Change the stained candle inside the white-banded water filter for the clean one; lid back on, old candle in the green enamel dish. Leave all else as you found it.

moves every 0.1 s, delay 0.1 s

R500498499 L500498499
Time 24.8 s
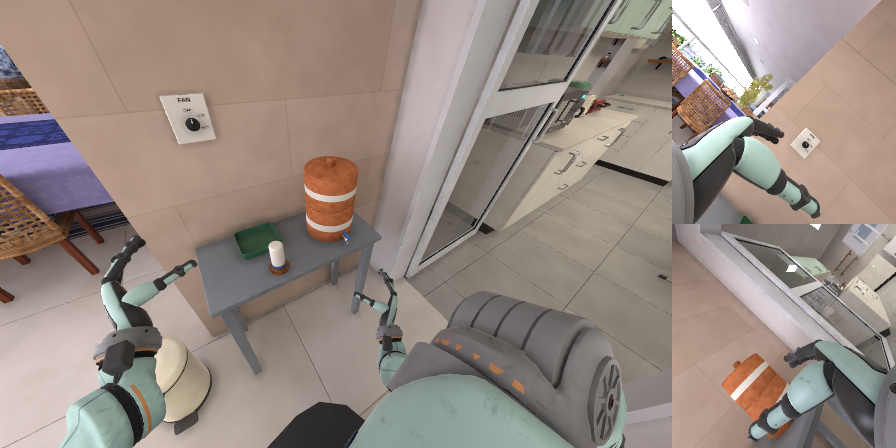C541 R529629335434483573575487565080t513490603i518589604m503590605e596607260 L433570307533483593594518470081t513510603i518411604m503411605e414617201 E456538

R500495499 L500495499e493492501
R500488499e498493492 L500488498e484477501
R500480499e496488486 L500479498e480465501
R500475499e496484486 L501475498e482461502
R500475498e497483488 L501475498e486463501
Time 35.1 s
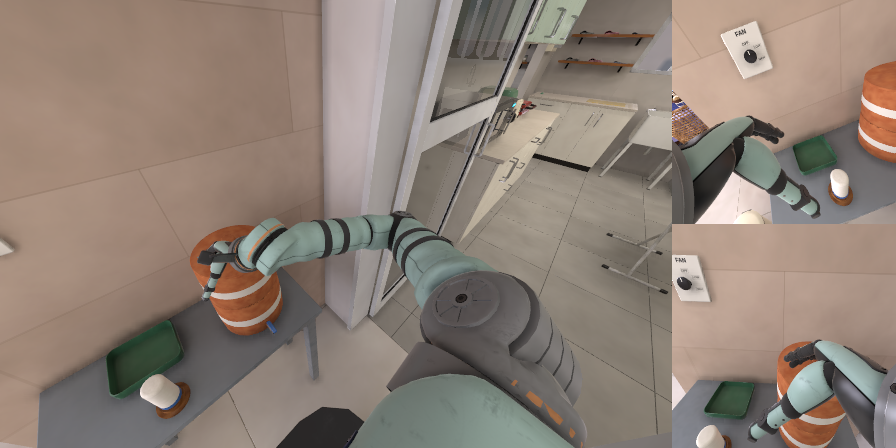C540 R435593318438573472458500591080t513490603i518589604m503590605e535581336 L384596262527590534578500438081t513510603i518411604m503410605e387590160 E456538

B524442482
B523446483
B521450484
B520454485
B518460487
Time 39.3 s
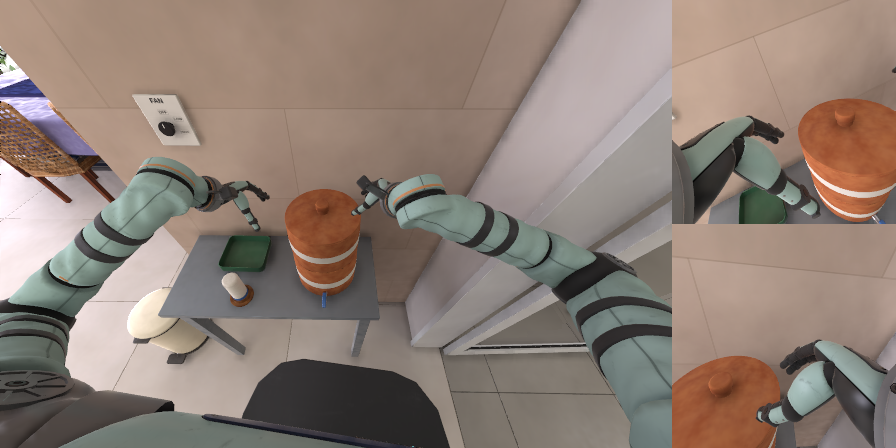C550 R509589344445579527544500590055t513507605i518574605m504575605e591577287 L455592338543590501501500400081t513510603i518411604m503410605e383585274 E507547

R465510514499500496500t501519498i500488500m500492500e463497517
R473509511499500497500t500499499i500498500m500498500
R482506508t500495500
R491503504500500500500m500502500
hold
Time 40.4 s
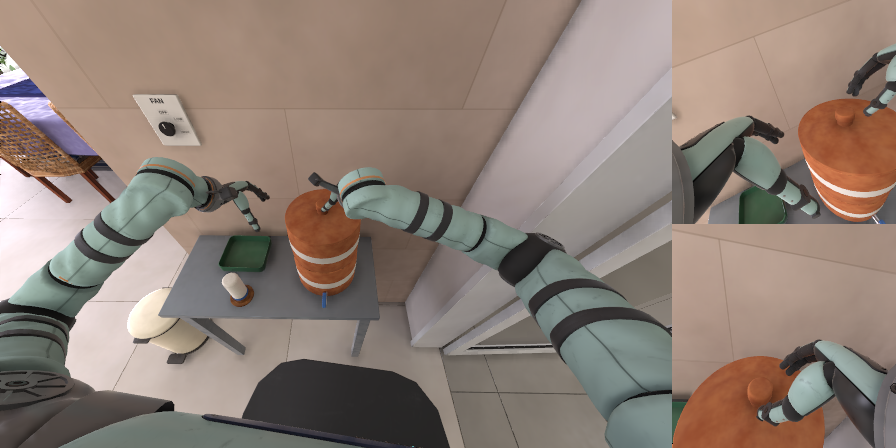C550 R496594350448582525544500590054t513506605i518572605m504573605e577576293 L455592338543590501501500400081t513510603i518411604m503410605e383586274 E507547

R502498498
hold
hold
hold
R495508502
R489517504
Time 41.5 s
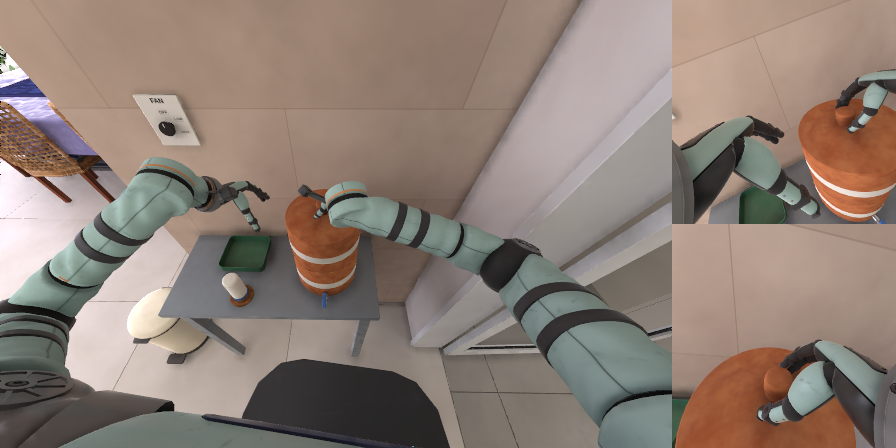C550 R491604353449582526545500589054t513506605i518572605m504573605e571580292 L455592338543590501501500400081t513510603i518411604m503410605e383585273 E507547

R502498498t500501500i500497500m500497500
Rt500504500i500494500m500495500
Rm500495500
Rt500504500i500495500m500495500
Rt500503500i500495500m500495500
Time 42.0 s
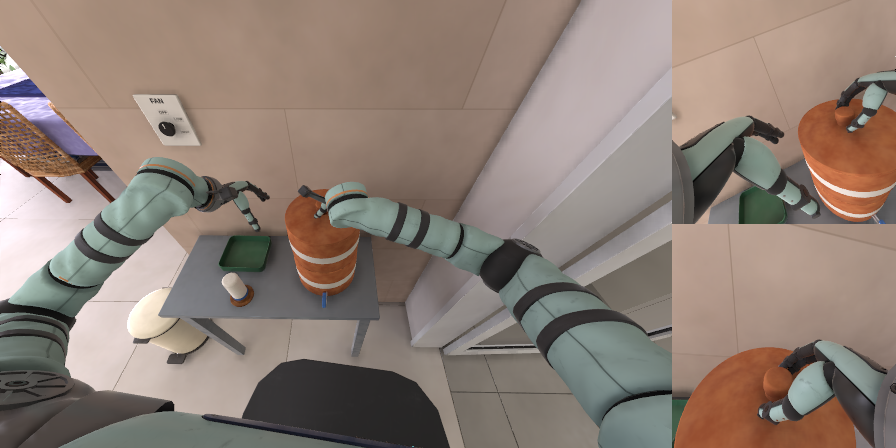C550 R491604353449582526545500589046t513509605i518567605m504568605e571580292 L455592338543590501501500400081t513510603i518411604m503410605e383586274 E507547

Rt500504500i500495500m500495500
Rt500504500i500496500m500495500
Rt500504500i500495500m500495500
Rt500505500i500501500m500495500
Rt500505500m500495500
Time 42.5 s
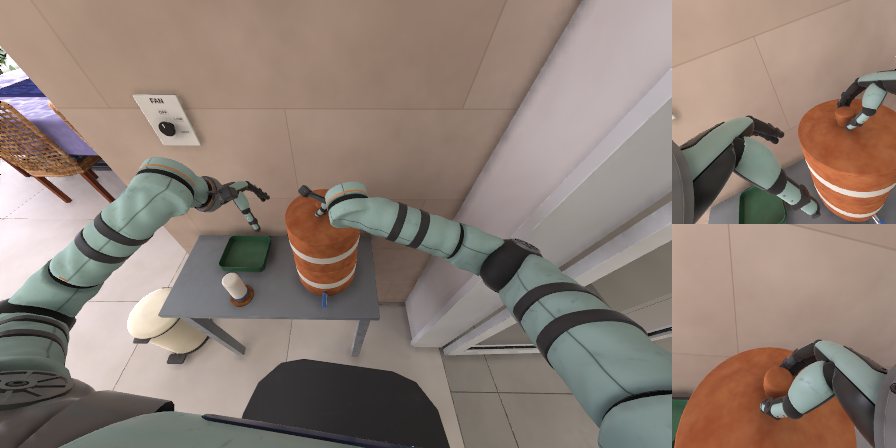C550 R491604353449582526545500589034t513514605i518562605m504560605e571580292 L455592338543590501501500400081t513510603i518411604m503410605e383586273 E507547

Rt500506500m500495500
Rt499506500m500500499
Rt500507499i500496500m500497499
Rt501513497i500491499m500494498
Rt502519494i500487497m500491497
Rt501514496i499491498m500493498
Rt501516496i499490498m500491498
hold
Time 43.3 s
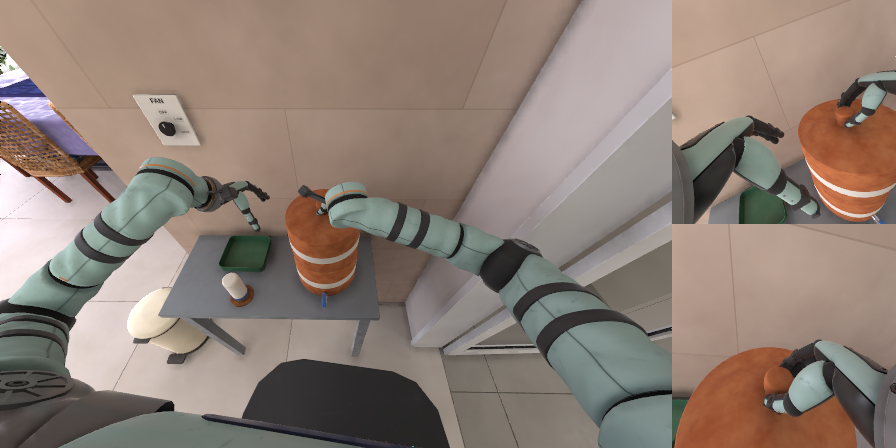C550 R491604353449582526545500589028t513519605i518561605m503558605e571580292 L455592338543590501501500400081t513510603i518411604m503410605e383586273 E507547

Rt501518496i500490498
R501493498t502520494i500488497m501491497
R501488498t502522494i499487497
R501484499t503523493i499486497m501490496e501491504
R501483498
R502485497
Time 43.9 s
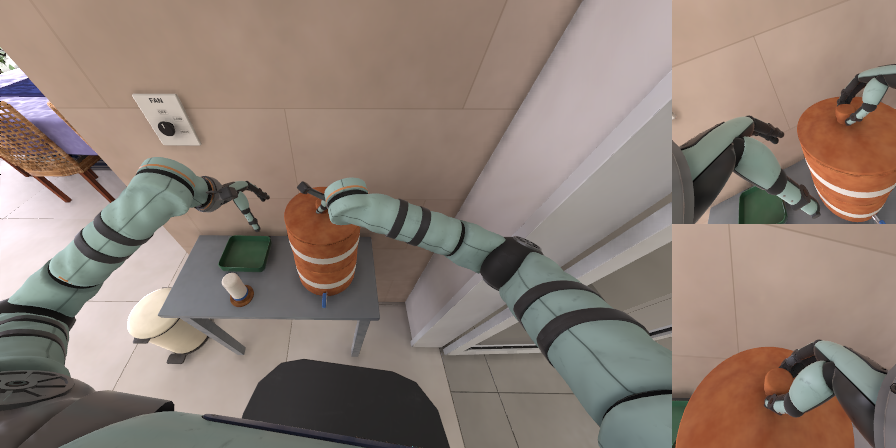C550 R491600352449582525545500589027t512519605i518560605m503558606e571577293 L455592338543590501501500400081t513510603i518411604m503410605e383585273 E507547

hold
hold
hold
R510489496
R519481493
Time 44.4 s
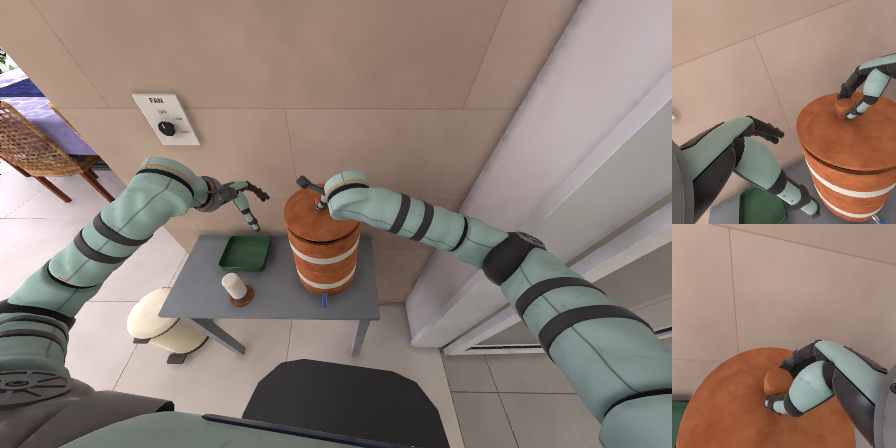C550 R491598352449582526545500589027t512519605i518560605m503558606e571577293 L455592338543590501501500400081t513510603i518411604m503410605e383585273 E507547

R527480490
R532484488 Lt500498501i500502501m500503500
R537490486e534498489 L502498499501505501500t500492501i500508501m500508500
R542495485e539499485 L503499501501510502500t500494502i500507502m500501501
R544498485t505523493e540500481 L503499503501513503500t500480503i500512502m500508500
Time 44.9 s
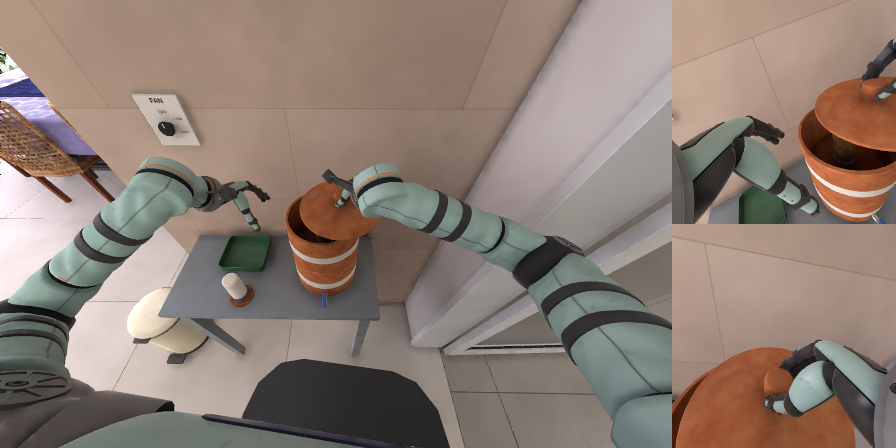C550 R505592348449582526545500589027t512519605i518560605m503558606e584576290 L455592338543590500498500400081t513508604i518414605m503414605e383586273 E507547

R544500485e540499478 L503499504502515503500t500496500i500503500m500504500
R544499485e539497475 L503499504502517503500i500501499m500503499
R544499485e538496472 L503500503502518504500i500499499m500503500
R544499484e537494469 L503499503502518504500t500492501i500505501m500506500
R544499484e536492466 L504499503502517503500t501473498i499518500m500512499
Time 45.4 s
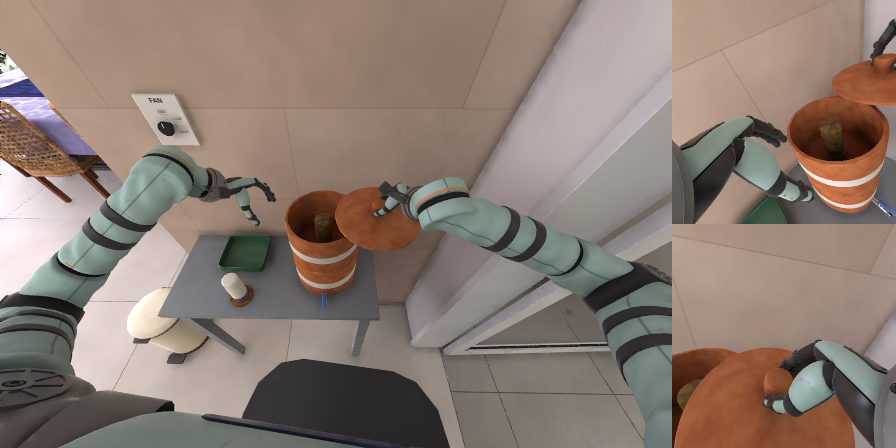C550 R530593339449582526545500589027t513519605i518560606m503558606e609575273 L456593341535593489466502406067t513500605i518421606m504420605e385585277 E507547

R544499485e535489464 L504500503502517503500t500496500i500502500m500501500
R542500485e531487464 L503500504502517503500t500509499i500494499m500496500
R535499487e524488469 L503500504502517503500t499517499
R526498490e517489476 L503499504502517504500
R514497494e509493487 L502500503502517504500
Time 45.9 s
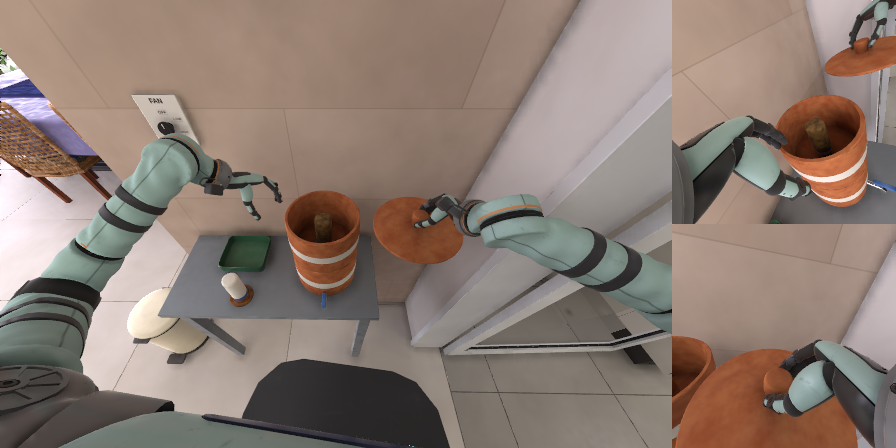C550 R551594332449582526545500589027t513519605i518560606m503558606e623569255 L458593344525595483437502423063t513498605i518423606m504422605e389584284 E507547

Re502497497 L501500503501516503500
L501499503501513502500
L501499501501510502500
hold
L500498498
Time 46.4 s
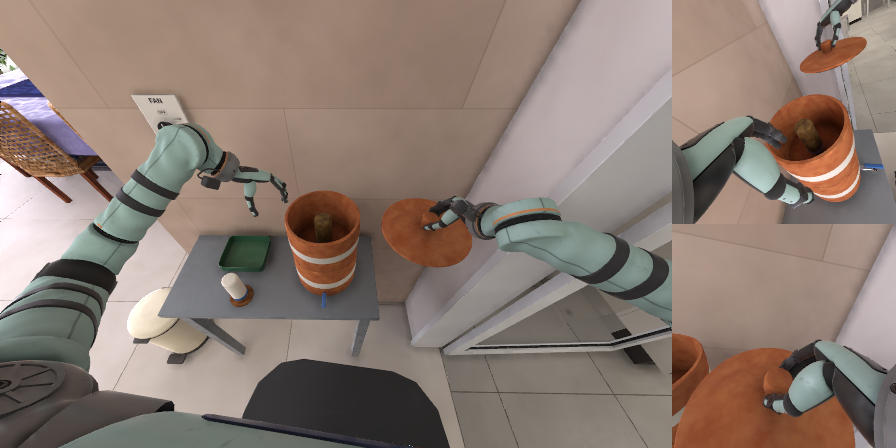C550 R553594331449582526545500589027t513519605i518560606m503558606e624569254 L458594345515597480420500440066t512500604i518422606m504421605e392582288 E507547

L500498498501500500500
hold
L499498499500500500500
hold
hold
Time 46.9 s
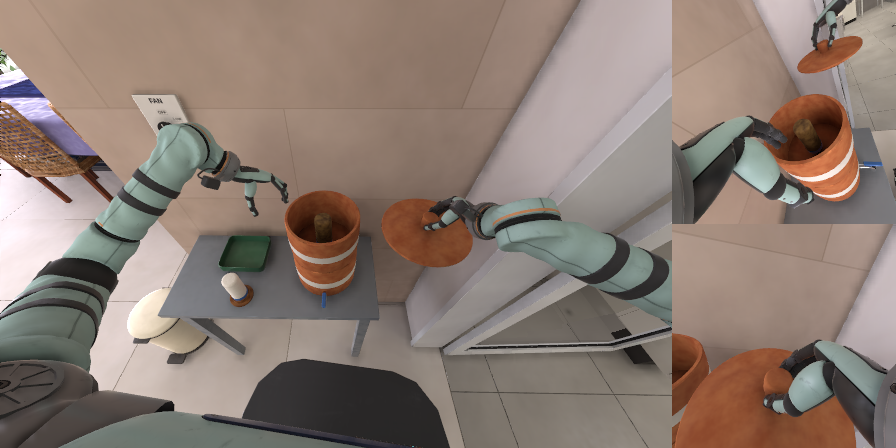C550 R553594332449582526545500589027t513519605i518560606m503558606e624569254 L458594345515597480419500441066t512500604i518422606m504421605e392582289 E507547

L500499498
hold
R499496498
hold
hold
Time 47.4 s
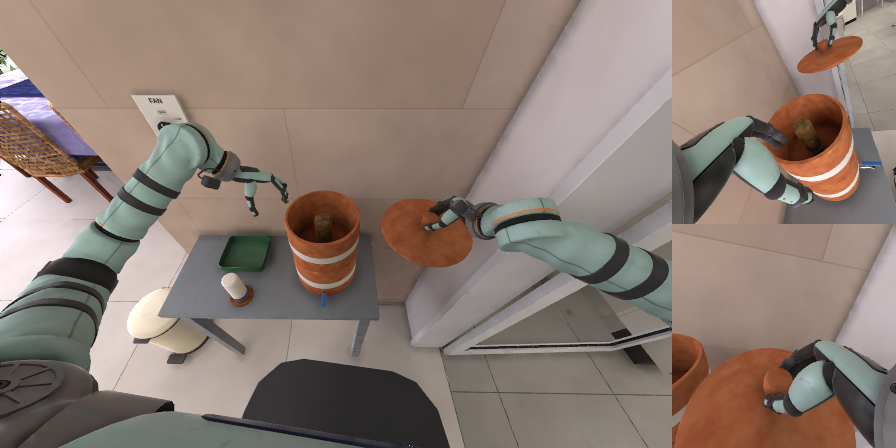C550 R553594332449582526545500589027t513519605i518560606m503558606e624569254 L458594345515597480419500441066t512500604i518422606m504421605e392582289 E507547

R500496498
hold
L504499499501503500500t500497500i500499500m500501500
L511500501503508501500t500492501i500503500m500503500
L518502503504512501500t500497500i500499500m500501500
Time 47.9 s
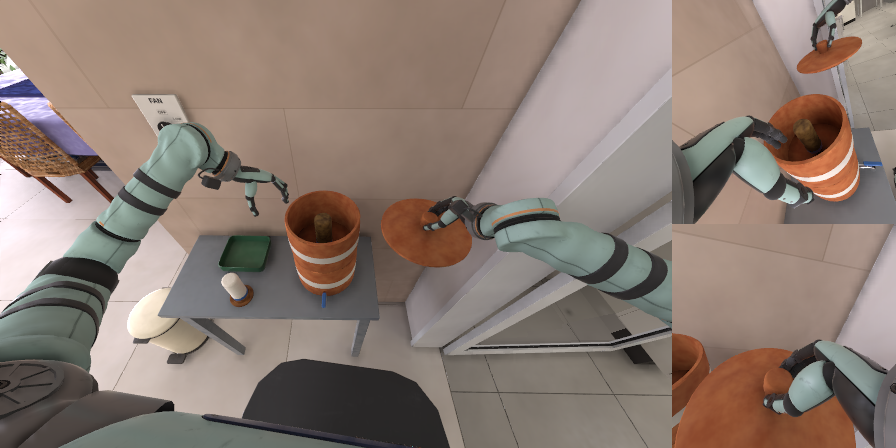C550 R553594331449582526545500589027t513519605i518560606m503558606e624569254 L459594346514597480418500442066t512500604i518422606m504421605e393582289 E507547

L523503504505515501500t500501500i500501500
L526503504506517502500
L527503504507518502500
L527503504507518501500e529504516
L526503504507518501500e530503515
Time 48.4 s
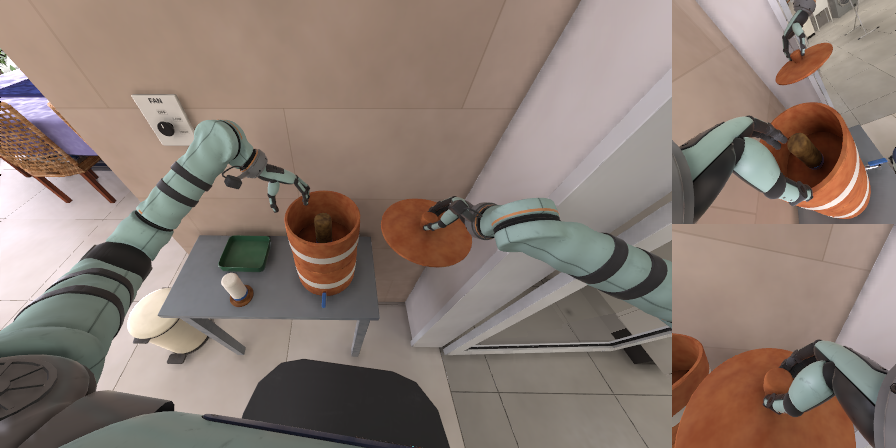C550 R553594331449582526545500589027t513519605i518560606m503558606e624569254 L472597348506599487405502468063t512498604i518423606m504423605e404583297 E507547

L526503504507518502500e530500514
L526504504506518502500
L524512503506516501500
L520526502505513501500
L512533501504509501500
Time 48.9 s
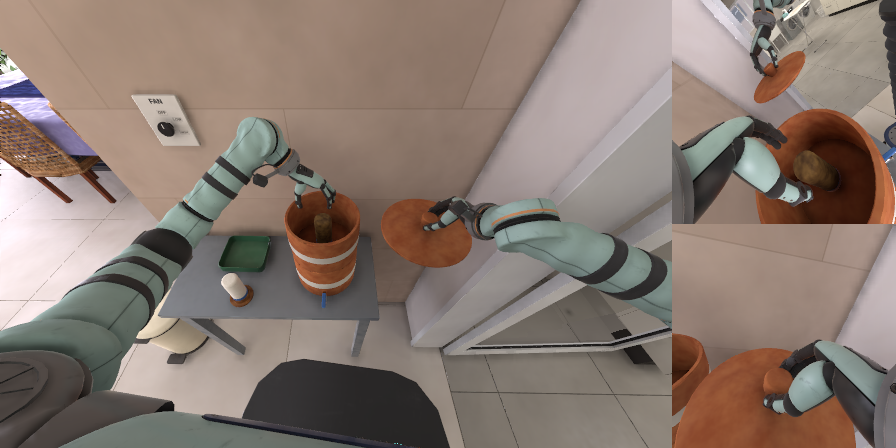C550 R553595331449582526545500589027t513519605i518560606m503558606e624569254 L486601352501600497400501502063t512498604i518423606m504423605e420584304 E507547

L504534500
L500531498
L498526498
L498518498
L499507498
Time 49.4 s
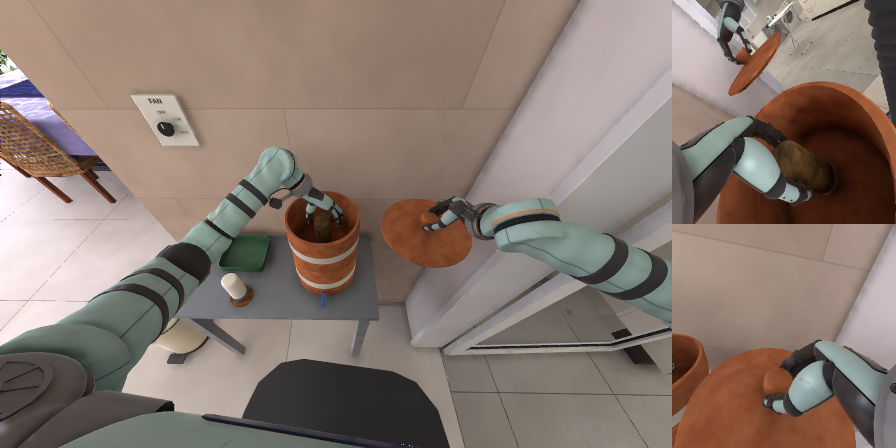C550 R553594331449582526545500589027t513519605i518560606m503558606e624569254 L490619353500600500401500510063t512498604i518423606m504423605e425592300 E507547

hold
hold
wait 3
L498498499
hold
hold
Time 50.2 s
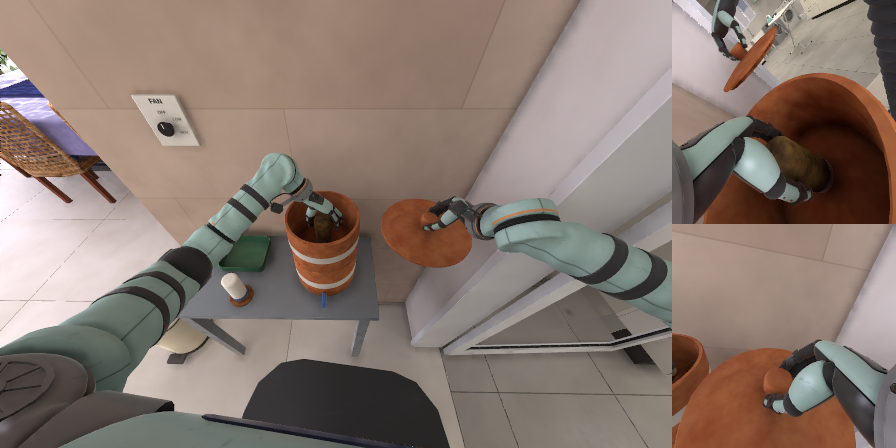C550 R553595331449582526545500589027t513519605i518560606m503558606e624569254 L489622353500600500400500510063t512498604i518423606m504423605e425593299 E507547

L498498498
hold
Lt500497500i500501500m500503500
Lt500492500i500506500m500508500
L499498498t500488500i500510500m500512500
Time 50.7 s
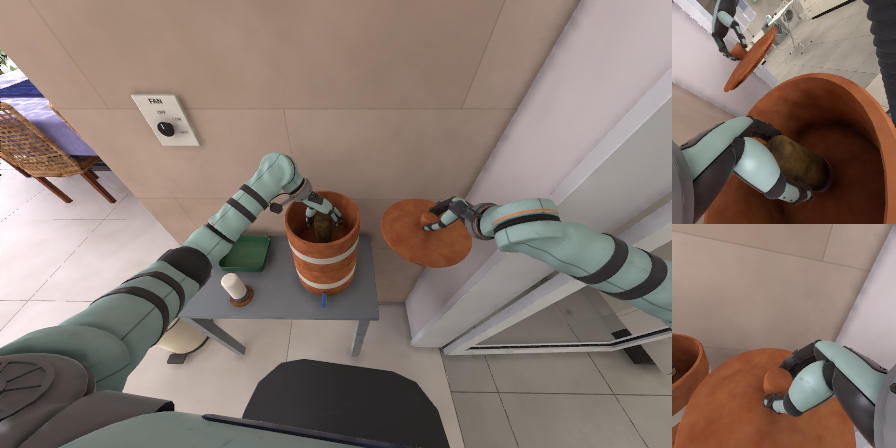C550 R553595331449582526545500589027t513519605i518560606m503558606e624569254 L489622352500600500400500510061t512497604i517423606m504424605e425593299 E507547

Lt500488500i500510500m500512500
Lt500495500i500510500m500505500
Lt501493499i500502499m500502499
Lt502476495i500512498m500507498
Lt504461487i499522494m500513496
Lt504458484i499526493m500515496
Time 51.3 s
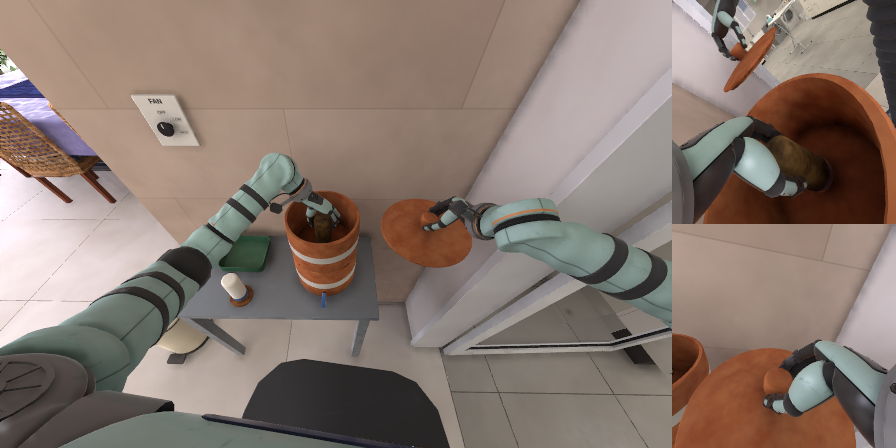C550 R553595331449582526545500589027t513519605i518560606m503558606e624569254 L489622352500600500400500510043t512487604i518432605m503432605e425593299 E507547

Lt505457483i499529492m501518495
L499498499500499500500m501519495
L499499499500492500500
L499499498500483500500t505459484i499527493m501517496e496511491
L499500499500468500500t506463487i498523494m500516496
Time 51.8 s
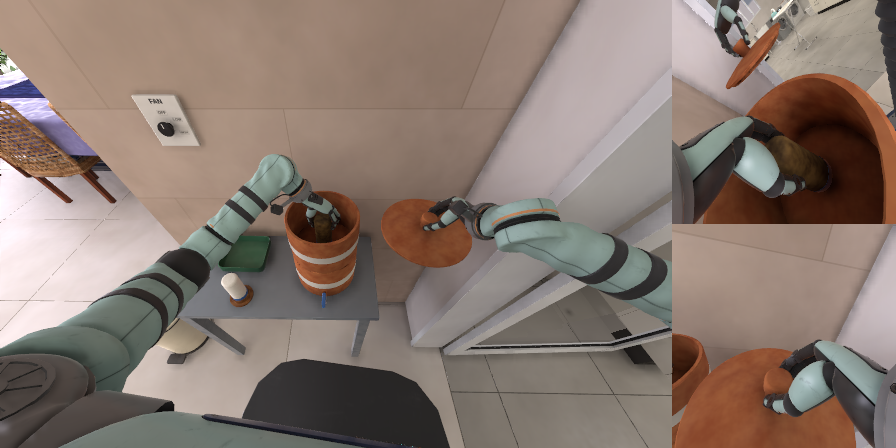C550 R553594331449582526545500589027t513519605i518560606m503558606e624569254 L489622352500600500400500502042t511487604i519433605m504433605e424594299 E507547

L499499500500454500500t507467490i498520496m500515497
L498499500501448500500t509471492i498516497m499513497e495519480
L498499500501447500500t508474493i498515497m500512497
L498499499500448500500t505476494i499514497e515518485
L498499498501448500500t502474493i499516497
